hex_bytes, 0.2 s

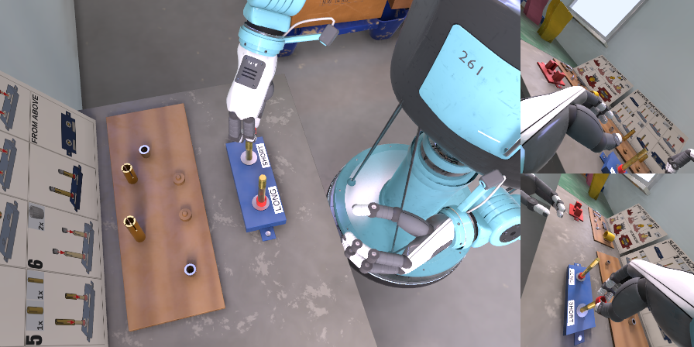R 0 603 387, -1 100 -1, -44 -1 -90, 10, tips 15 32 124, 24 57 125, 7 57 125. L 155 598 221, -93 0 38, 38 0 93, 31, tips 15 -23 124, 21 -70 125, 4 -70 125. Base. Camera 720, 2 89 45, 100 -3 0

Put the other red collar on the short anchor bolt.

7FA80F81E8127FA7FFFFF800800800800800800800800800800800800800800800ABF800800800800800800800800800800800800
